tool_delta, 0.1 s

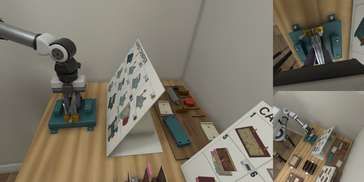R -221 421 490, 0 100 0, 98 0 17, 26. Base. Camera 480, 4 57 82, 100 -7 0

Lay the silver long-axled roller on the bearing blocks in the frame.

R500500501499500500512
